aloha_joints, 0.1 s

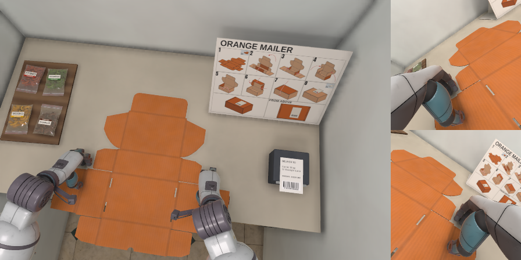R joints 71 28 -42 79 35 -78 31, 884 -201 904, -11 1 -99, 99 -2 -11, 57, tips 21 20 153, 30 99 155, 6 96 154. L joints 67 24 -29 76 29 -80 19, 892 233 904, -10 -1 -99, -99 2 10, 56, tips 21 -20 153, 30 -98 155, 6 -96 154. Torso joints 496. Base. Camera 782 -181 1895, 31 4 -95, 12 -99 0
[1.165, 0.416, -0.506, 1.334, 0.511, -1.389, 0.335, 0.47, 0.021, -0.020, 0.153, 0.030, -0.098, 0.155, 0.006, -0.096, 0.154, 1.247, 0.494, -0.741, 1.370, 0.602, -1.357, 0.547, 0.48, 0.021, 0.020, 0.153, 0.030, 0.099, 0.155, 0.006, 0.096, 0.154, 0.496, 0.000, 0.000, 0.000]

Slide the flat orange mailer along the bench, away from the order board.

[1.153, 0.424, -0.505, 1.357, 0.515, -1.410, 0.340, 0.46, 0.021, -0.020, 0.153, 0.030, -0.095, 0.155, 0.006, -0.096, 0.154, 1.241, 0.501, -0.740, 1.383, 0.614, -1.371, 0.540, 0.47, 0.021, 0.020, 0.153, 0.029, 0.097, 0.155, 0.006, 0.096, 0.154, 0.495, 0.000, 0.000, 0.000]
